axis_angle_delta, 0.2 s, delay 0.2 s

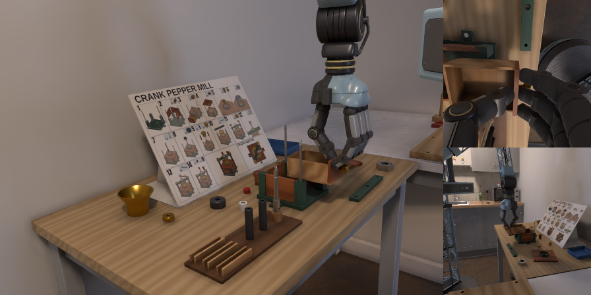R 504 223 946, -1 0 -100, -67 -74 1, 2, tips 0 -15 175, 30 10 177, 0 10 177, -30 10 177. Base. Camera -302 478 1212, 96 0 -28, -2 -100 -6

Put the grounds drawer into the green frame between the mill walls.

position: 0.0 0.0 -0.5; rotation: 0.96 -0.12 0.27 0.1; gripper: 0.0; thumb: 0.0 1.7 -0.8; index: 0.0 -0.8 -0.3; middle: 0.0 -0.8 -0.3; ring: 0.0 -0.8 -0.3
base: 0.0 0.0 0.0
